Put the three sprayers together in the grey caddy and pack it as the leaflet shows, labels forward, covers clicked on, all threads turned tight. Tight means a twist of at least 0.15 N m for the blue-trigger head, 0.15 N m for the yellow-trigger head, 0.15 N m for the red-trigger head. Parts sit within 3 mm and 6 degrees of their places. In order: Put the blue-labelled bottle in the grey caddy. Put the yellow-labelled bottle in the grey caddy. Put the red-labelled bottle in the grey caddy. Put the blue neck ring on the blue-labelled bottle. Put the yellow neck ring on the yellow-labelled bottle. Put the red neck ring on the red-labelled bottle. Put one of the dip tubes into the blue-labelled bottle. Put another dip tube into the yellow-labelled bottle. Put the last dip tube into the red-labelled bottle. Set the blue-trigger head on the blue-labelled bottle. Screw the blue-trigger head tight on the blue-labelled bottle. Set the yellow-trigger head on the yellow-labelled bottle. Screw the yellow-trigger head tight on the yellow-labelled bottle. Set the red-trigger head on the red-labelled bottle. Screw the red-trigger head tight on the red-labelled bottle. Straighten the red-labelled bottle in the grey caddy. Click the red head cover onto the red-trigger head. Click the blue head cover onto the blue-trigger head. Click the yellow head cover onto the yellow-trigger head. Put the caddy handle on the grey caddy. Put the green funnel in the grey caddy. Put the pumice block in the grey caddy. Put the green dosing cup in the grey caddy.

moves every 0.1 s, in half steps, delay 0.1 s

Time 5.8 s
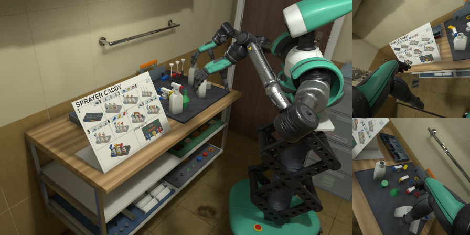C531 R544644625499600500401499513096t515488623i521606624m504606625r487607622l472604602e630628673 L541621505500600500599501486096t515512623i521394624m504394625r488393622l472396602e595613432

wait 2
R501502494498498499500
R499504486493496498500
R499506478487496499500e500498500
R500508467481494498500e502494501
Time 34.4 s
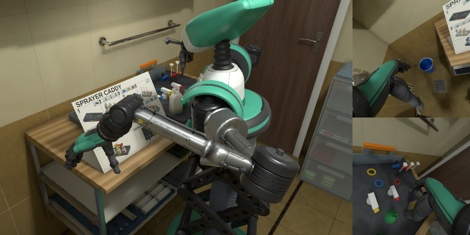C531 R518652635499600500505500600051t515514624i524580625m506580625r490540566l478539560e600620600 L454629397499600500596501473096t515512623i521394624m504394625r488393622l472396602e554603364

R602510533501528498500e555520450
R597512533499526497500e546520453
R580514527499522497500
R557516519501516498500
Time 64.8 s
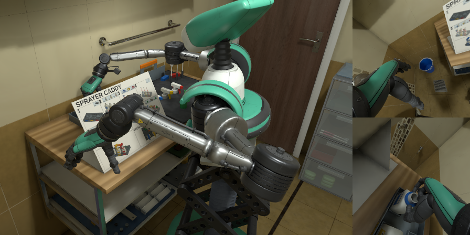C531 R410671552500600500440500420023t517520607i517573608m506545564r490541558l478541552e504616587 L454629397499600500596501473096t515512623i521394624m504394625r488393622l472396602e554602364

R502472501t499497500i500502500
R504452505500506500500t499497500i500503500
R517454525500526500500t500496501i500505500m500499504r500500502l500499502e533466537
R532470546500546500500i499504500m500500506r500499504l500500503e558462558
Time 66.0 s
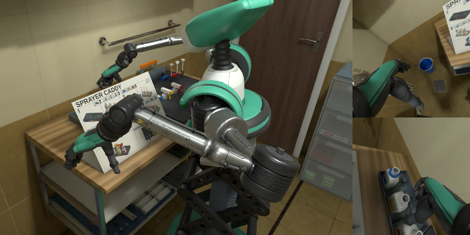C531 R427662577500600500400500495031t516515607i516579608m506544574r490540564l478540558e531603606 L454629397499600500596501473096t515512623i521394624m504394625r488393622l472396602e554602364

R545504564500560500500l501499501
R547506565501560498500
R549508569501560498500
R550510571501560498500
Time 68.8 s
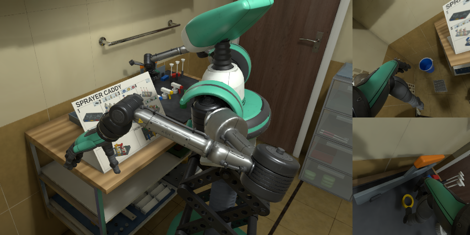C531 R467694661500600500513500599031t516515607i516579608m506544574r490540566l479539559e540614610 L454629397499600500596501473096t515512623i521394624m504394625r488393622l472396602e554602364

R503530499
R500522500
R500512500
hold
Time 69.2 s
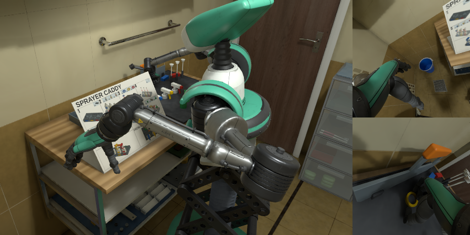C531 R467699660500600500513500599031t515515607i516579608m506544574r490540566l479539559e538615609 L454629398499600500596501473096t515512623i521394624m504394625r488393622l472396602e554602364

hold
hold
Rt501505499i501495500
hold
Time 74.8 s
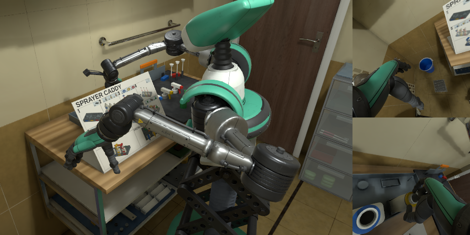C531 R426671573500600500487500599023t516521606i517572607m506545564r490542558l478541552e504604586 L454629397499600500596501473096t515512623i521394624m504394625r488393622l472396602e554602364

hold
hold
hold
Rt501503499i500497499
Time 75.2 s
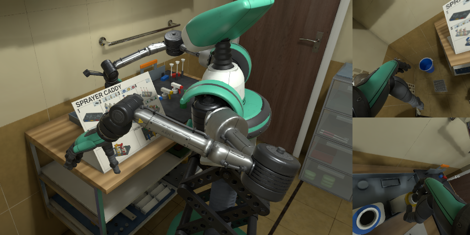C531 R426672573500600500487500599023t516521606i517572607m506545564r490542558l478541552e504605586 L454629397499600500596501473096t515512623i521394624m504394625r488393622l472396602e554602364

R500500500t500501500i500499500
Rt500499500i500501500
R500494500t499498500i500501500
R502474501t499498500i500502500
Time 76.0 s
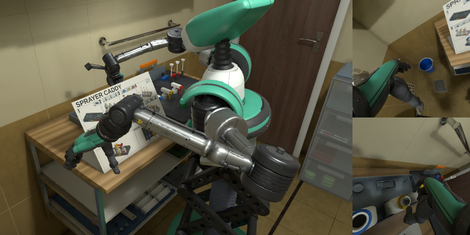C531 R430664577500600500489500599030t516516607i517577608m506545564r490542558l478541552e507602589 L454630397499600500596501473096t515512623i521394624m504394625r488393622l472396602e554602364

R572498581500516500500m500499507l501498503e566494553
R572502581501518498500m500500506l501500505e571498549
R571506580501516498500r500500502l500500504
R569508581501516498500r500500502
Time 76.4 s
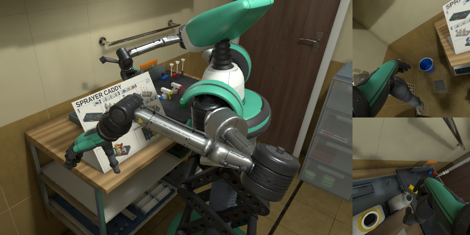C531 R445664594500600500501500600031t516515607i516578608m506543573r490541562l479539557e521600600 L454629398499600500596501473096t515512623i521394624m504394625r488393622l472396602e554602364

R569514581499518497500m500500501r500500502l500500502
R568514583500518500500r500500502
R567518582500518500500r500500502
R567520582501520498500e561508519
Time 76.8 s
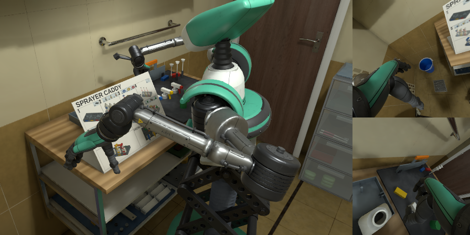C531 R459666611499600500513500599031t516515607i516578608m506543574r490540565l479539560e535603608 L454630398499600500596501473096t515512623i521394624m504394625r488393622l472396602e555602364

R565522581501520498500r500500501
R563524580500520500500
R565526581500520500500
R565526581500520500500
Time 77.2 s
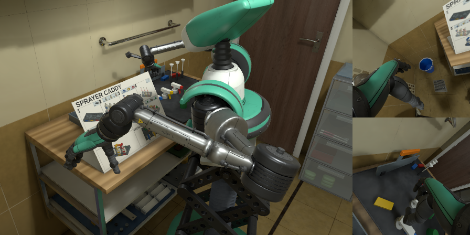C531 R472671628500600500527501596031t516515607i516578608m506543574r490540566l479539560e548606612 L454629397499600500596501473096t515512623i521394624m504394625r488393622l472396602e554602364

R565528581501520498500
R565530581503520499500
R563530580502522501500
R563532580500522500500
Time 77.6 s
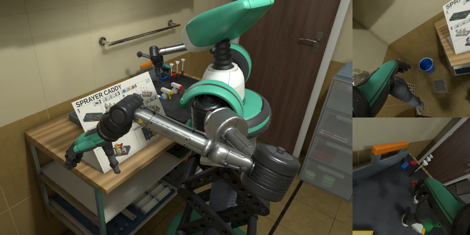C531 R486678646500600500541500591031t516515607i516578608m506543574r490540566l479539560e558610613 L454629397499600500596501473096t515512623i521394624m504394625r488393622l472396602e554602364

R563532580501522498500
R564534578501522498500
R561532576502522501500
R551530562502518501500
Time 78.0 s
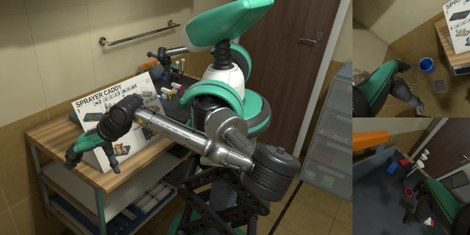C531 R499685662500600499555500583031t516515607i516578608m506543574r490540566l479539560e562612613 L454629397499600500596501473096t515512623i521394624m504394625r488393622l472396602e554602364

R536526544502512501500
R519520522501506498500
R507514507
hold
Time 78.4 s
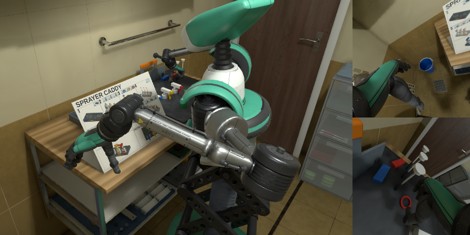C531 R505690671500600500562500579031t516515607i516578608m506543574r490540566l479539560e562613613 L454629398499600500596501473096t515512623i521394624m504394625r488393622l472396602e554602364

R498502499
hold
hold
hold
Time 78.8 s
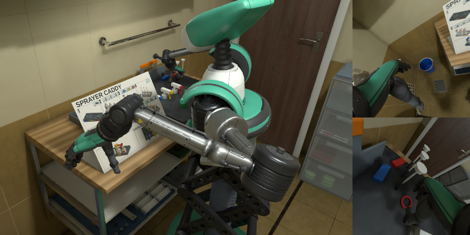C531 R505691671501600500562500579031t516515607i516578608m506543574r490540566l479539560e561613613 L454629397499600500596501473096t515512623i521394624m504394625r488393622l472396602e554602364

R499510497e494494501
R500520496501500503500
R499526497
R501530498
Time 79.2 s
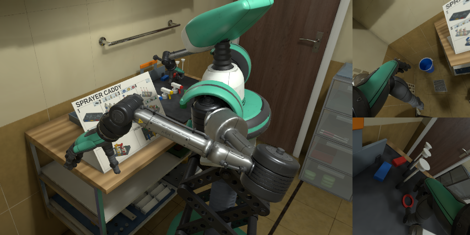C531 R505694670499600500562500579031t516515607i516578608m506543574r490540566l479539560e560613613 L454630397499600500596501473096t515512623i521394624m504394625r488393622l472396602e554602364

R501528498
R501522498
R500512500
hold
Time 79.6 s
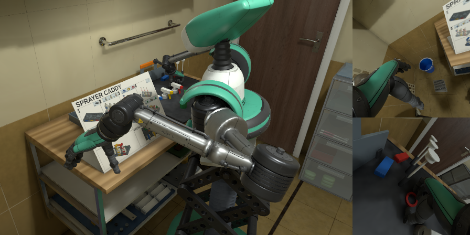C531 R505699670499600500562500579031t516515607i516578608m506543574r490540566l479539560e558614613 L454629398499600500596501473096t515512623i521394624m504394625r488393622l472396602e554602364

hold
hold
hold
hold
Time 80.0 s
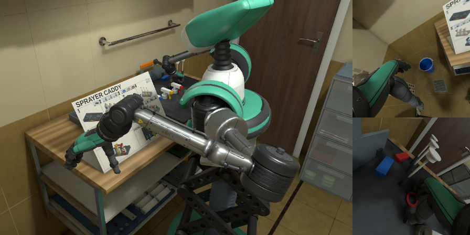C531 R505699670499600500562500579031t516515607i516578608m506543574r490540566l479539560e558614613 L454629397499600500596501473096t515512623i521394624m504394625r488393622l472396602e554602364

R502502501
hold
hold
Rt500505499i500495500
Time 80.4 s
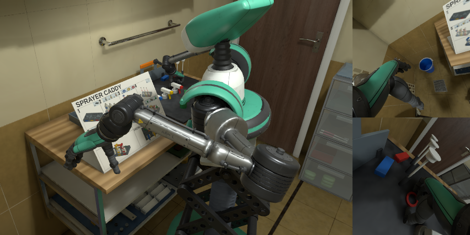C531 R505699670499600500562501579031t516515607i516578608m506543574r490540566l479539560e558614613 L454629397499600500596501473096t515512623i521394624m504394625r488393622l472396602e554602364

hold
Ri501495500
Rt501504500i501495500
Ri501495500
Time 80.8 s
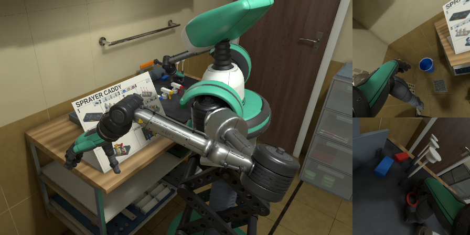C531 R506699670499600500562500579024t516520606i516574608m506543574r490540566l479539560e558614613 L454629398499600500596501473096t515512623i521394624m504394625r488393622l472396602e554602364

Rt500500499i500499500
Rt500502499i500497499m500500497r500500498l500500498
Rr500500497l501500497
Rt500503500i500496499m500500497
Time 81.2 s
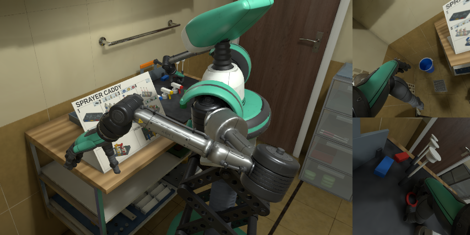C531 R505699670499600500562500579023t516520606i517573607m506544573r490540565l479539559e558614613 L454629397499600500596501473096t515512623i521394624m504394625r488393622l472396602e554602364

Rt500504499i501495499m500500497r500500497l501501497
Rm500500497r500500497
Rm500500497l500500498
Rm500500497r500500497l500500498
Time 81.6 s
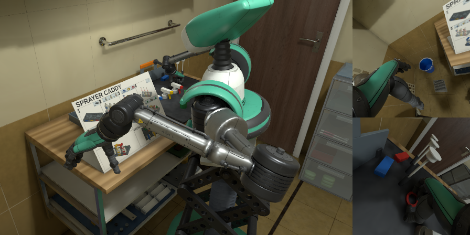C531 R505699670499600500562500579022t516521606i517572607m506544569r490540561l479540555e558614613 L454629397499600500596501473096t515512623i521394624m504394625r488393622l472396602e554602364

hold
Rm500500497r500501498l500501498
hold
R500496500
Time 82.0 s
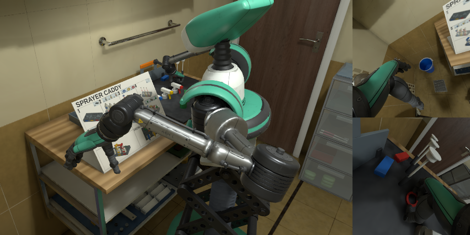C531 R505699670499600500562500579022t516521606i517572607m506544565r490541558l479540553e558614613 L454629397499600500596501473096t515512623i521394624m504394625r488393622l472396602e554602364

R500490500m500501499r499501499
R493478496
R481460488500498500500
R461448471500496500500
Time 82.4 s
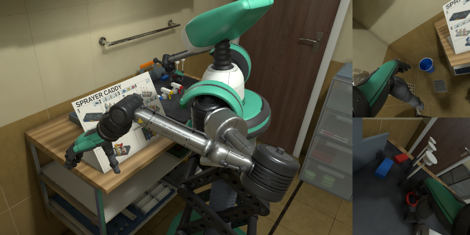C531 R504696669499600500562500579023t516521606i517572608m506545564r490542558l479541553e559614613 L454629398499600500596501473096t515512623i521394624m504394625r488393622l472396602e554602364

R441446451500490500500
R427452435501486498500
R422456428501486498500
R422460425498486499500
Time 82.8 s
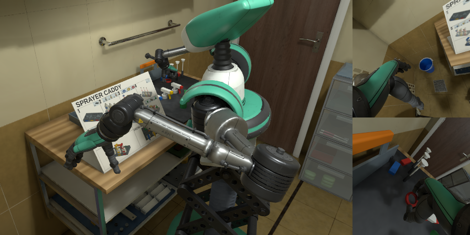C531 R492685658500600501555499583023t516521606i517572608m506545564r490542558l478541553e557612613 L454629397499600500596501473096t515512623i521394624m504394625r488393622l472396602e554602364

R423462423497484501500
R426464423498482499500
R426464423500484500500
R424464422500484500500
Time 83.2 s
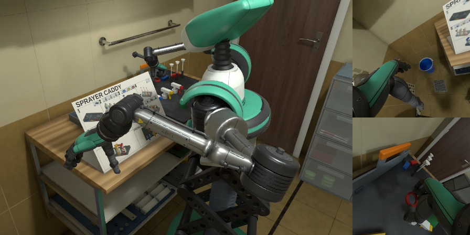C531 R476677642500600500545500589023t516521606i517572608m506545564r490542558l478541553e549609612 L454629398499600500596501473096t515512623i521394624m504394625r488393622l472396602e554602364

R424464422500484500500
R426464423498482499500e442482483
R427466421497482501500e440478479
R428466419499482502500e438480475
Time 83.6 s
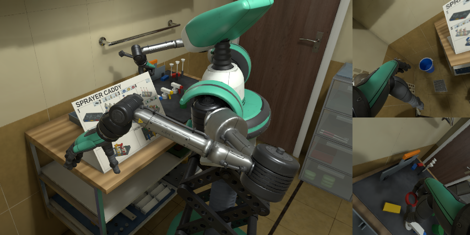C531 R461670625500600500534500594023t516521606i517572608m506545564r490542558l478541553e538607609 L454629398499600500596501473096t515512623i521394624m504394625r488393622l472396602e554602364

R430468416500482500500e440482472
R436472410500482500500
R445478404498480499500
R459490411498482499500
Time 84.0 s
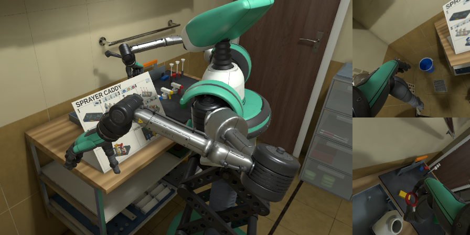C531 R447664607500600500522500598023t516521606i517572608m506545564r490542558l478541553e525603603 L454630397499600500596501473096t515512623i521394624m504394625r488393622l472396602e554602364

R474500429499486502500
R488510455499490502500
R496514481
R499510497
